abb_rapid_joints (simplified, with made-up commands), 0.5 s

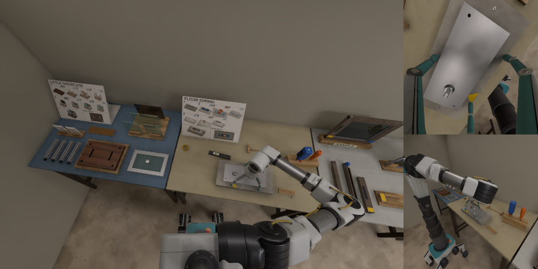R joints 37 69 -58 117 -114 81 55, 355 -281 60, 0 1 -100, -98 18 1, 175, tips 0 -94 200, 81 47 199, -82 47 199. Torso joints 430. Base. Camera 48 -11 1159, 50 0 -87, -1 -100 -1
MoveAbsJ [37.1,69.0,-57.8,117.5,-113.7,81.4,55.2], v10, fine, tool0;
g_MoveTo 174.9;
Set_thumb [0.0,-94.4,199.7];
Set_index [81.3,47.2,199.4];
Set_middle [-81.7,47.1,199.3];
Set_torso [429.8];
Set_base [0.0,0.0,0.0];

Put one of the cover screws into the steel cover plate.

MoveAbsJ [37.4,76.3,-55.6,118.0,-109.3,79.1,49.3], v80, fine, tool0;
g_MoveTo 146.7;
Set_thumb [0.0,-79.3,199.8];
Set_index [67.4,38.9,199.7];
Set_middle [-67.3,38.8,199.5];
Set_base [0.0,-0.1,0.0];
